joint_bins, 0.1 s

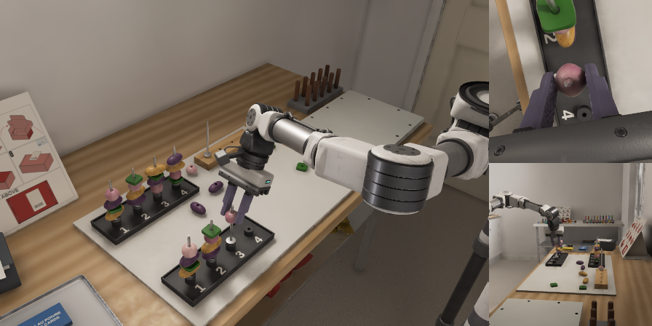R joints -78 105 99 118 -77 -87 61, 665 244 948, 9 41 -91, 98 -21 0, 30. Torso joints 671. Base. Camera 304 924 1643, 36 -73 -58, -88 -47 5

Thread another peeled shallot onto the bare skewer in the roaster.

129 123 134 127 135 130 125 65 128 128 128 128
